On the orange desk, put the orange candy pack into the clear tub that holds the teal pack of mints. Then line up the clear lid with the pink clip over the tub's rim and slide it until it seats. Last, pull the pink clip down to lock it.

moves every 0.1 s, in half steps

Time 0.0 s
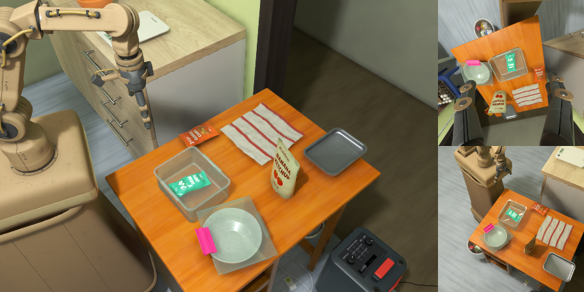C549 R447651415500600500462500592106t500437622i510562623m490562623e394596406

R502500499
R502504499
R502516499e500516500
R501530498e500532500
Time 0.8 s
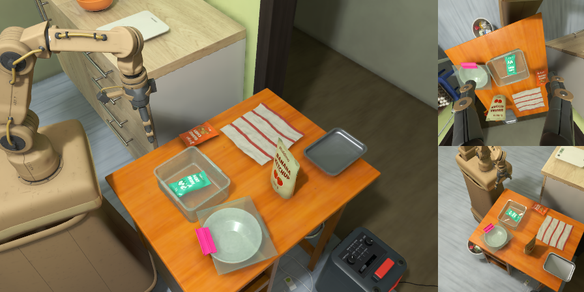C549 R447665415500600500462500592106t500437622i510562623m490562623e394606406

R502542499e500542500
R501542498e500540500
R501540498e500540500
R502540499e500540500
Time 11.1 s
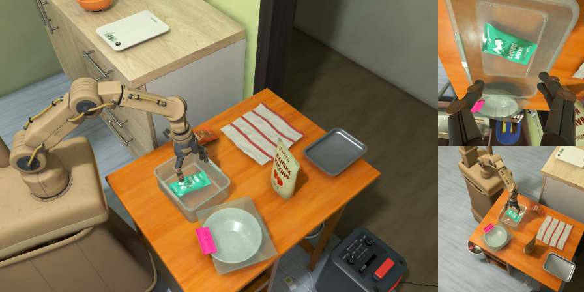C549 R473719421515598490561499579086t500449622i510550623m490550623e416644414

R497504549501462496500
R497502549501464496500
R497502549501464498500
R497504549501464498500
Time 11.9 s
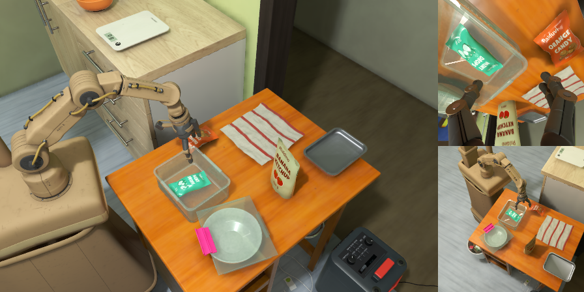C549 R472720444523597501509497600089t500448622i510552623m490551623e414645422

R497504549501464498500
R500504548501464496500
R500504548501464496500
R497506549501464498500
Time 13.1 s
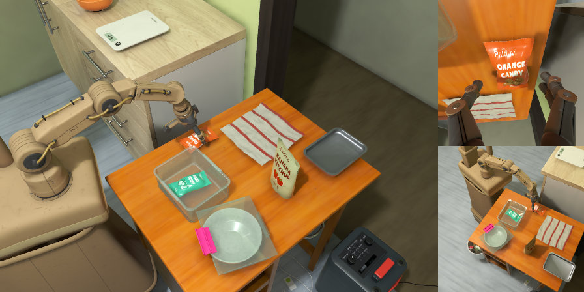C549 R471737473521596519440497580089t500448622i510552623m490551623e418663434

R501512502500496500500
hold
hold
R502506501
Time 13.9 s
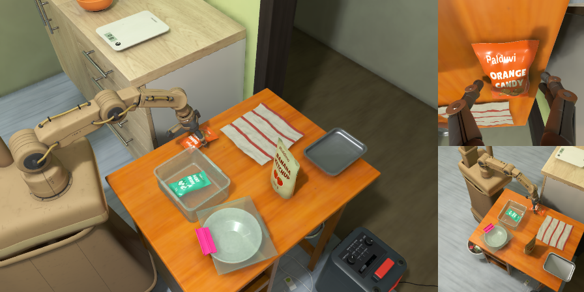C549 R472745475520596519438497579085t500451622i510550623m490550623e419671436

R505520503t500514500i500488500m500487500
Rt500508500i500488500m500487500
Rt500504500i500488500m500487500
Rt500503500i500488500m500488500
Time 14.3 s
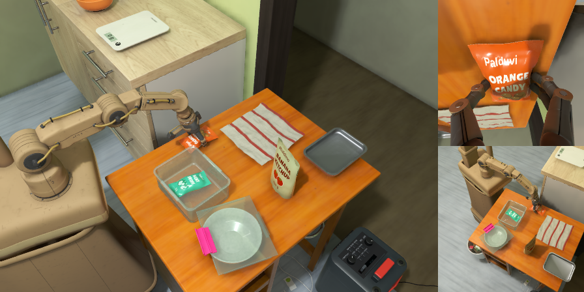C549 R472746476520596519438497579060t500461622i510536623m490535623e419675436

Rt500504500i500490500m500495500
Rt500507500i500495500m500495500
Rt500509500i500495500m500496500
Rt500501500
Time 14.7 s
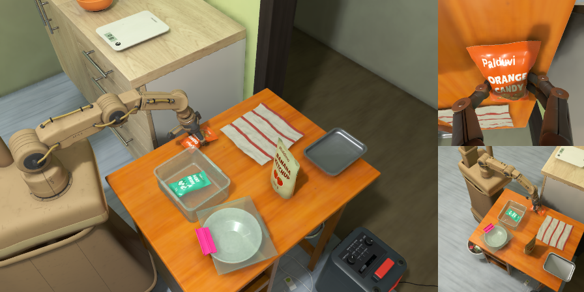C549 R472746476520596519438497579050t500466622i510531623m490530623e419675436

Rt500504500i500492499m500493499
R501502498t500505499i500491499m500492499
Rt500506499
Rt500506499i500493499m500493499
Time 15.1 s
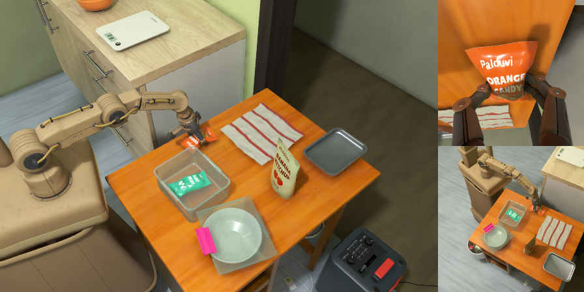C549 R472746476520596519438497579042t500468622i510526623m490525623e419675436

Rt500506499i500493499m500494499
hold
R501500498t500504500m500496500
Rt500502500m500497500
Ri500497500m500498500
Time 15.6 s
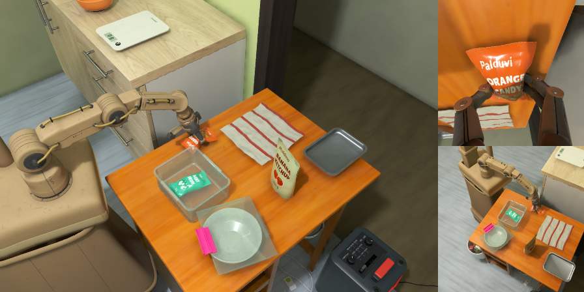C549 R472747476520596519438497579036t500471622i510522622m490521623e419675436

Rt500501500i500498500
Rm500499500
Rt500500501
Ri500499500
Rm500499500
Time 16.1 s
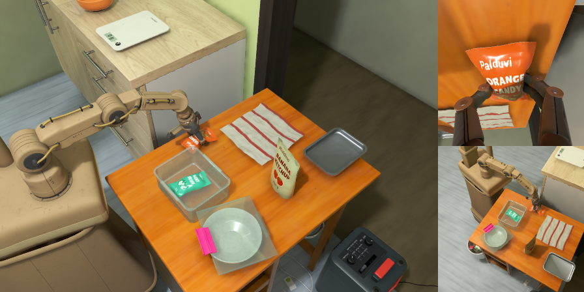C549 R472746476520596519438497579038t500469622i510522623m490522623e419675436

hold
hold
hold
Rt500501499m500499500
hold
hold
Rt500501500
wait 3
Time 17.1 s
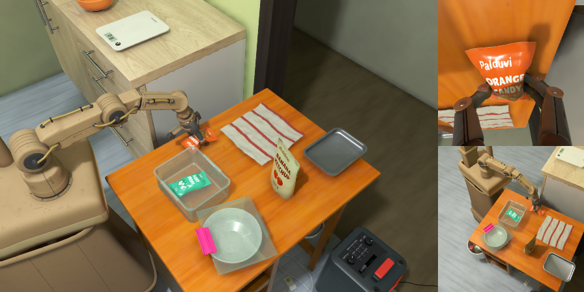C549 R472746476520596519438497579039t500469622i510522623m490522623e419675436

hold
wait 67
R501492498
R501482498
R500466494502502501500
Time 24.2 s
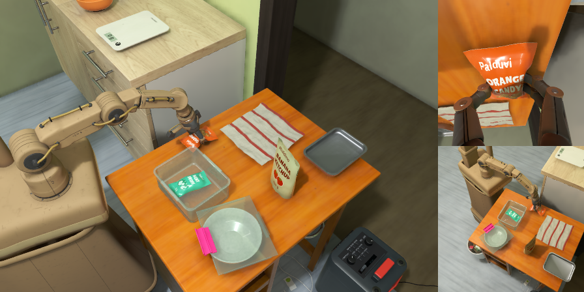C549 R472744476520596519438497579039t500469622i510522623m490522623e419673436

R499452489i500499500m500499500
R500434484501502502500
R501422480501502502500
R501424480501504502500
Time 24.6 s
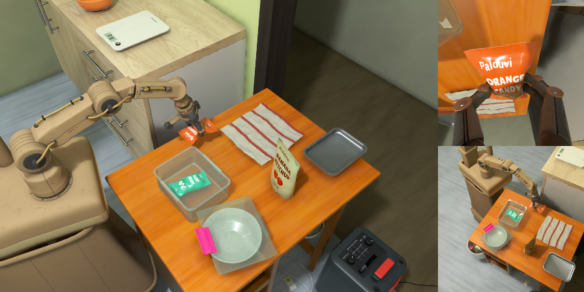C549 R472729472520596520440496580039t500469622i510523623m490522623e418662433

R501436482
R503454482502502501500
R501470480504502501500
R502484469503504503500
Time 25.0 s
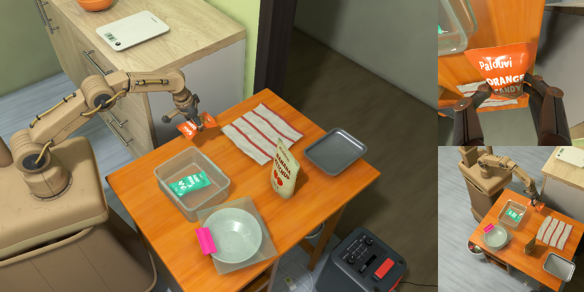C549 R472720468519596522442493581039t500469622i510523623m490522623e417654430

R503492457505508505500
R505496441507510506500
R505498425509512504500
R505496410511514507500
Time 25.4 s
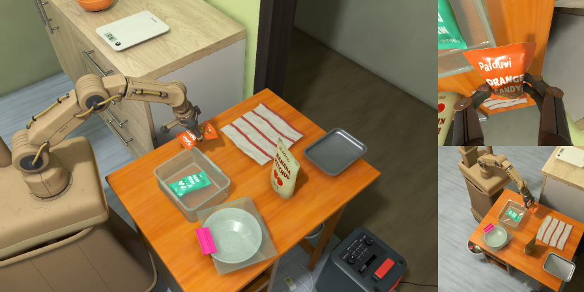C549 R473719454517595526449486585039t500469622i510523623m490522623e417648422

R504496398513516507500
R506496392513518507500
R506496392513518507500
R506496398513516507500
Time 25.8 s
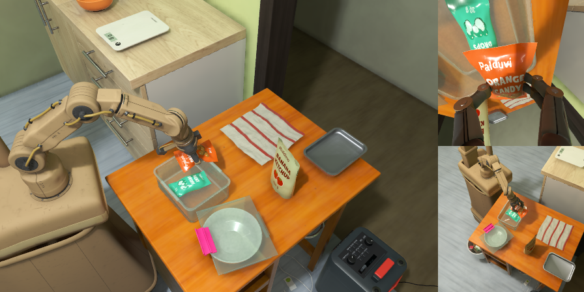C549 R474718431516593534461474588039t500469622i510523623m490522623e417643409

R505498410511514505500
R503500426509512504500
R503500443505510503500
R504500462503506503500
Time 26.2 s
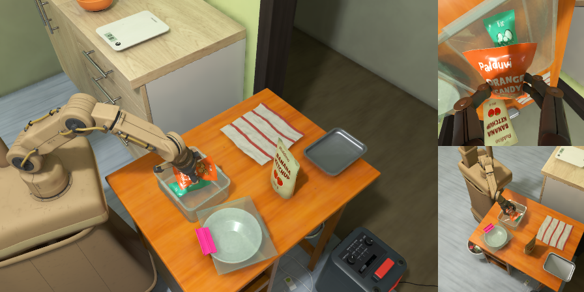C549 R474718417517591539470467589039t500469622i510523623m490522623e417643399

R502502478502504501500
R501502490
hold
hold
hold
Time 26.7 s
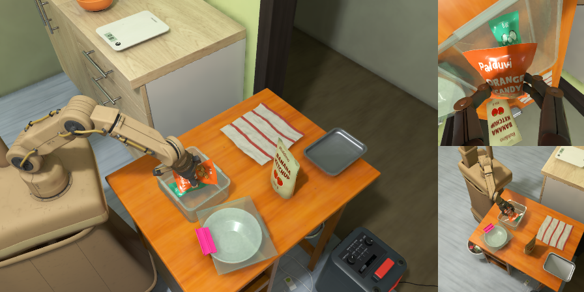C549 R474718415517590539471467590039t500469622i510523623m490522623e417644398

hold
hold
hold
hold
hold
R501500498
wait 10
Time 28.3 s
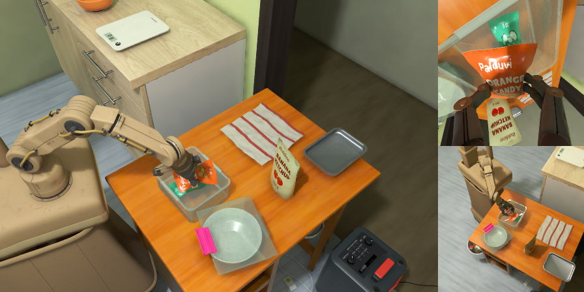C549 R474718415517590539471467590039t500469622i510523623m490522623e417644398

hold
hold
hold
hold
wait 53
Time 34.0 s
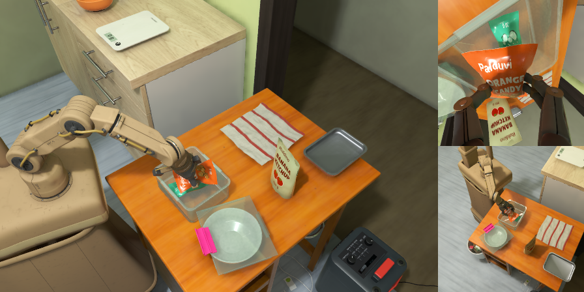C549 R474718415517590539471467590039t500469622i510523623m490522623e417644398

hold
hold
hold
hold
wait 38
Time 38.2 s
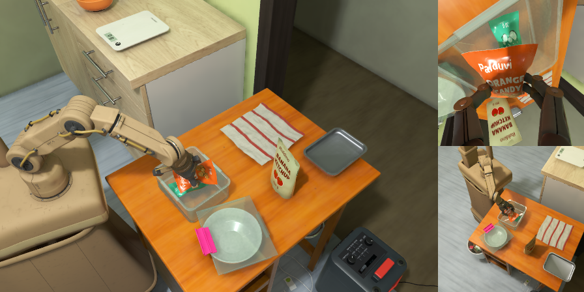C549 R474718415517590539471467590039t500469622i510523623m490522623e417644398

hold
hold
hold
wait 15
R502510501
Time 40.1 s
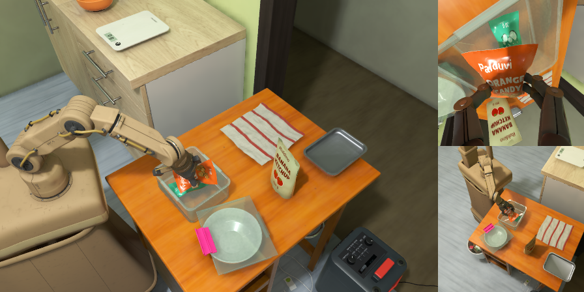C549 R474718415517590539471467590039t500469622i510523623m490522623e417644398

R502524501499500502500
R502542501
R502558501
R500566500
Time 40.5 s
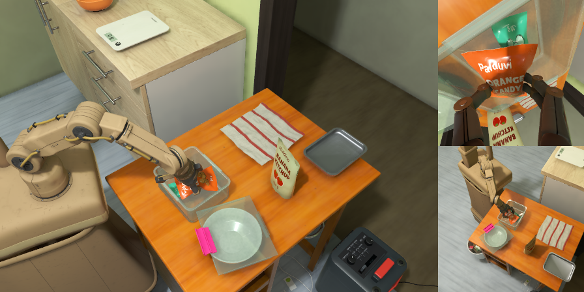C549 R475729415516591539471466590039t500469622i510523623m490522623e420648398

R501564498t500501500i500499500
R501548498t500498500i500504500m500504500
R501528498t500493500i500512500m500513500
R501514498t500490500i500517500m500518500
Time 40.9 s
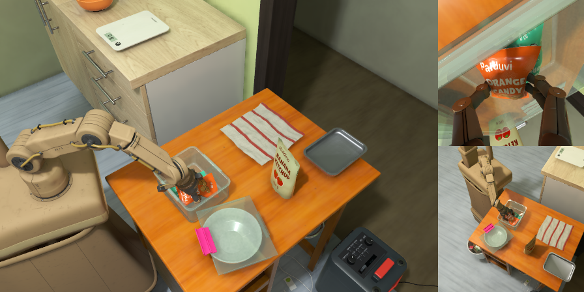C549 R475738415516591539471466590050t500465622i510529623m490529623e423654397

R500504500i500514500m500516500
Rt500495500i500509500
Rm500504500
hold
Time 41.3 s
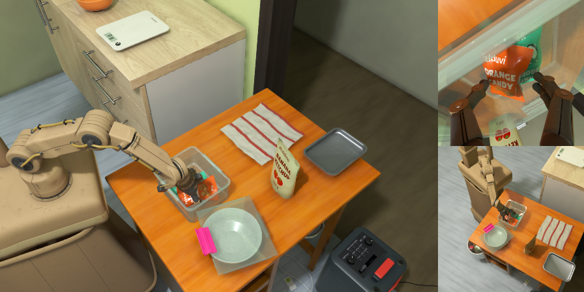C549 R474738415516591539471467590068t500458622i510540623m490541623e424654397

hold
hold
hold
hold
hold
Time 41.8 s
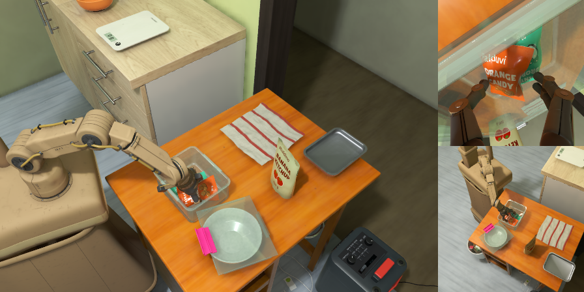C549 R475738415516591539471467590069t500458622i510541623m490541623e424654397

hold
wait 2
R501490498
R501478498
R502458501
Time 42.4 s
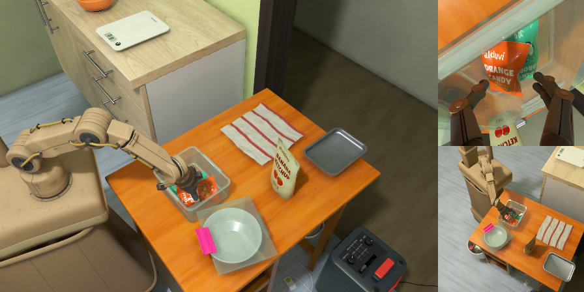C549 R474735415516591539471467590069t500458622i510541623m490541623e423652397

R502440501t500504500i500498500m500498500
R500432500t500510500i500492500m500492500
R501438498t500512500i500488500m500489500
R502458492501506502500i500488500m500489500
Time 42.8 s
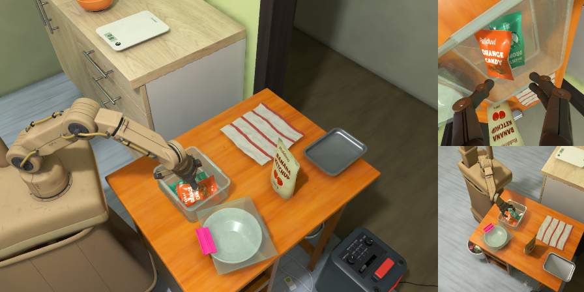C549 R475721415517591539472467590051t500468622i510533623m490534623e418646398

R502478484501514504500t500507500i500489500m500489500
R503492472501524504500i500495500m500495500
R506498462501530504500t500505500i500496500m500495500
R506500460500534506500t500504499i500497499m500497499
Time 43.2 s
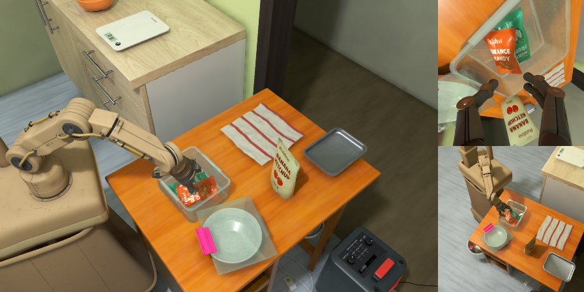C549 R475719408521591536490465593038t500474622i510525623m490526624e417644396

R504500460500536508500t500502500i500498500m500497500
R504500460500536506500t500501500
R505500458500534506500m500499500
R505500458500534506500
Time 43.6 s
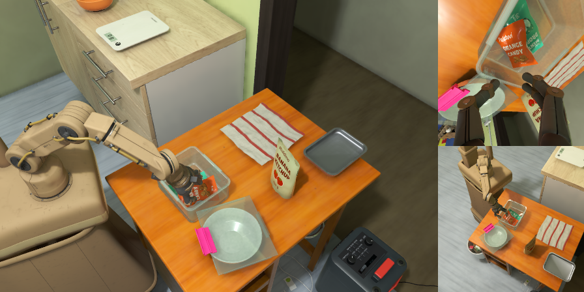C549 R476719399525592530517465592034t500475622i510524623m490524623e416643393

R505500458502536507500
R504500460502536507500
R506500460503536505500
R506502460503534505500
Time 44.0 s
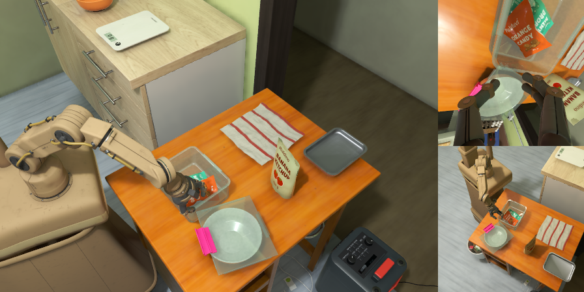C549 R477719390529592525543464583034t500475622i510524623m490523623e415643390

R505502458503534505500
R505502458505536505500
R504502460505536503500
R504504460503536503500
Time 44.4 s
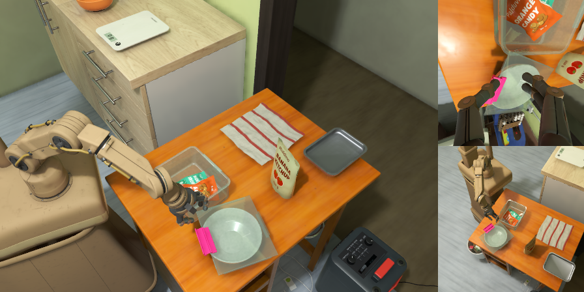C549 R478719381532593521565463567034t500475622i510524623m490523623e415645387

R504506460503534505500
R507508458505534503500
R506512460505536503500
R504514460505534503500
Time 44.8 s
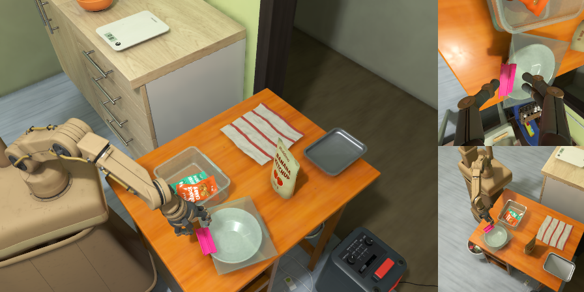C549 R479722372533593516581463545034t500475622i510524623m490523623e416647384

R505516464503530503500
R505514474501524502500
R502510484502514501500
R500504492500506500500
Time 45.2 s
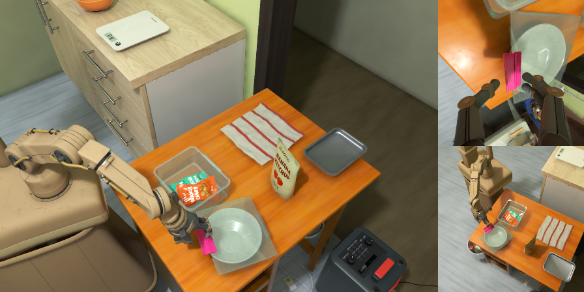C549 R479724366535593513587463532034t500475622i510524623m490523623e416650381

R501502498500502500500
hold
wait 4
R501500502
hold
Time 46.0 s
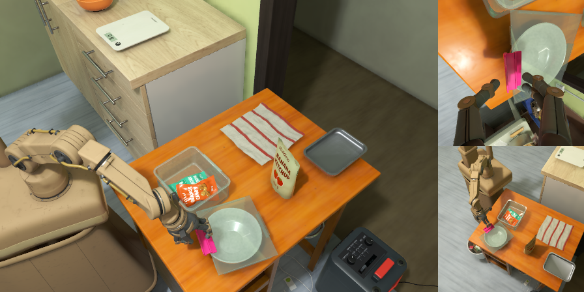C549 R480724367535593513587463532034t500475622i510524623m490523623e416650381

hold
hold
R502508501
R506516502
R511528505501500498500
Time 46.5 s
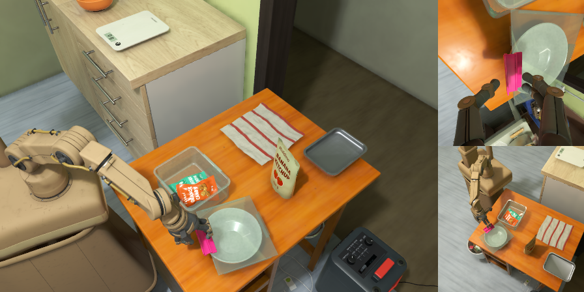C549 R480726367535593513587463532034t500475622i510524623m490523623e417651381

R515536506t500503500i500497500m500497500
R512530503t500505500i500495500m500495500
R508520502t500505500i500494500m500495500
R504510501t500505500i500494500m500495500
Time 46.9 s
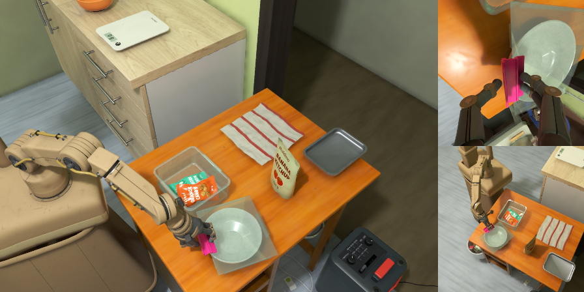C549 R482732368535593513587462531026t500479622i510520623m490520623e419655381

Rt500505500i500494500m500495500
Rt500505500i500494500m500495500
Rt500500499i500493499m500497500
Rt500500499i500493499m500500499
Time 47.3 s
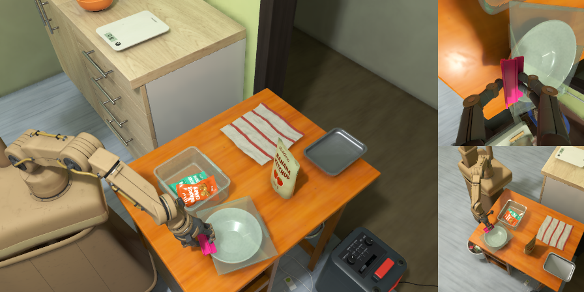C549 R482732368536593513587462531021t500481622i510517624m490517624e420655381

Ri500492499
Rt500501500
Rt500501500i500493499
R502500501t500501500i500492499
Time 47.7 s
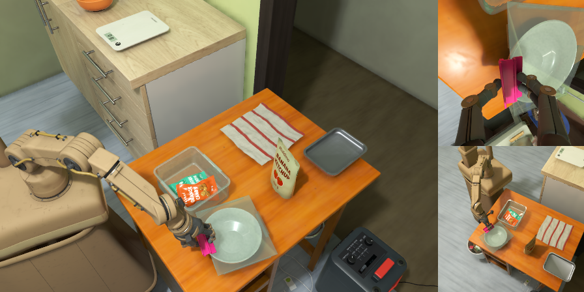C549 R483732368536592513587462531022t500480623i510515624m490517623e419655381

Ri500492499
Rt500503499i500496498
R500502500t500513495i500490495m500493498
Rt500523490i500482492m500485495
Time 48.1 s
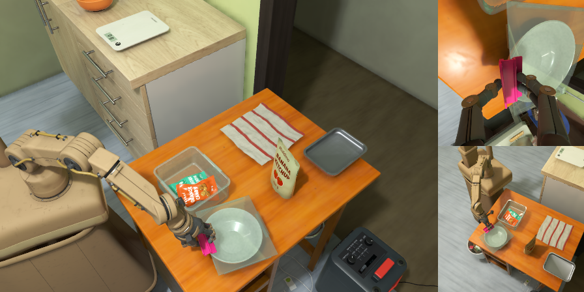C549 R483732368536592513587462531019t500481622i510514624m490515622e420655381

Rt500528486i500476488m500481492
hold
Ri500476489
hold
R504498501
R508492502
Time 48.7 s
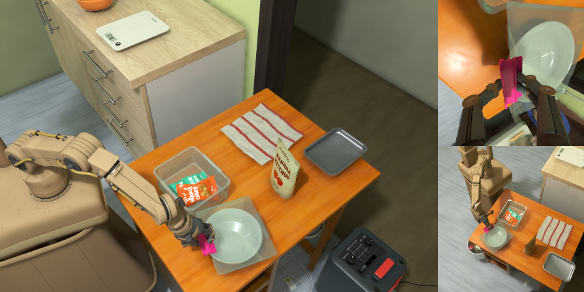C549 R483732368536592513587462531017t500482622i510513623m490514622e420655381

R507478504502500494500
R504464501504500486500
R500472500
hold
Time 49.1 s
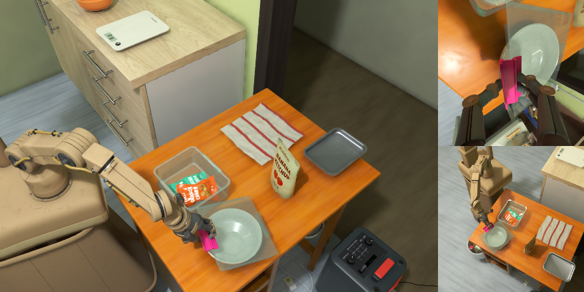C549 R484726368541590514585456531017t500483622i510513623m490514622e417651381

hold
hold
R504494501501500498500
R510484503503500497500
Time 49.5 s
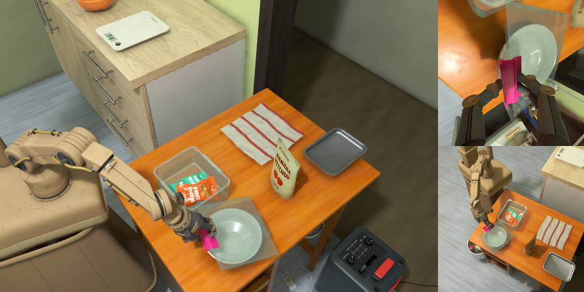C549 R484725368542590515584456531016t500483622i510513623m490514622e417651381

R515470506503500495500
R521458508504500491500
R530446510508500486500
R540436515509500482500
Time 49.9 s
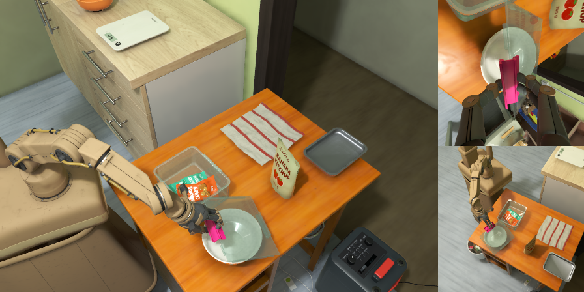C549 R490715370549585519580447528016t500483622i510513623m490514622e417650382

R547436519510500478500
R551442520510500476500
R545446516508500477500
R536450514507500483500
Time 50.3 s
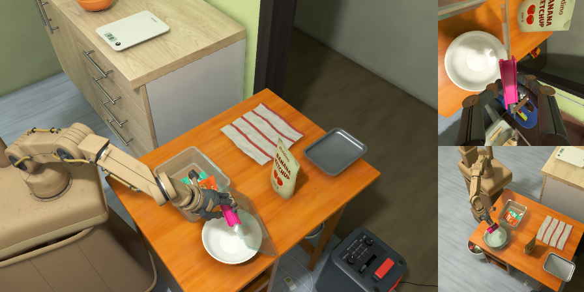C549 R500702374562575523571434525016t500483622i510513623m490514622e417650383

R521458514
R506464518501496498500
R487468532498492501500
R474472545497490503500
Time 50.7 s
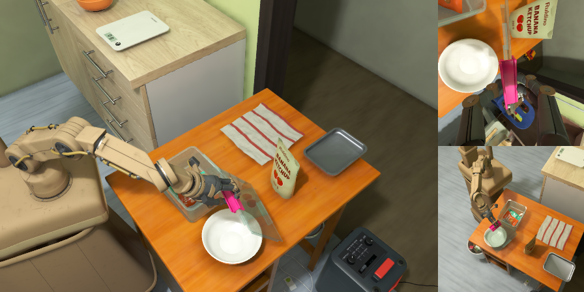C549 R500694380562574526569433527016t500483622i510513623m490514622e416647385

R466470559498488506500
R461468568498486508500
R458472574496484507500
R455478577496484507500
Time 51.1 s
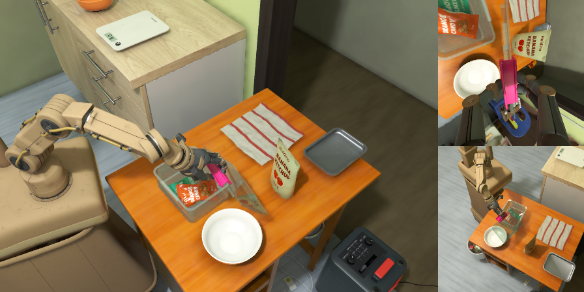C549 R491687395556578530569437536016t500483622i510513623m490514622e410637392

R454484579496482507500m500482492
R454488579496482509500
R455490577497482510500
R458492574498484508500
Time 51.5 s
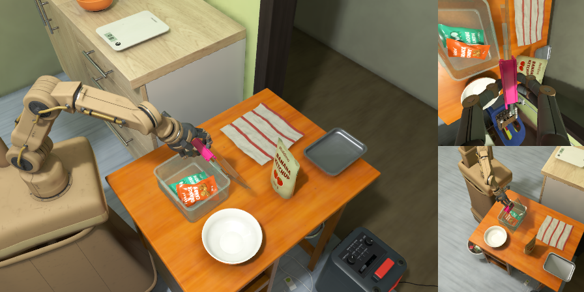C549 R481685413547582534567442547016t500483622i510513623m490514622e403631399

R465492561497486505500
R473494549497488505500
R481496532499492504500
R489498518501496502500
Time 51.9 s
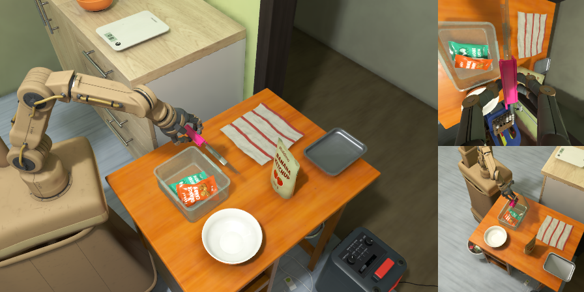C549 R475683422542584535565445553016t500483622i510513623m490514622e399628403

R496500507
hold
hold
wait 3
R503500497
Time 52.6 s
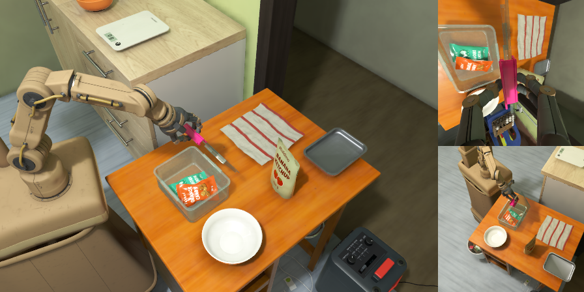C549 R475683423542584535565445553016t500483622i510513623m490514622e398628403

hold
hold
hold
R500506500
R500516500499500502500
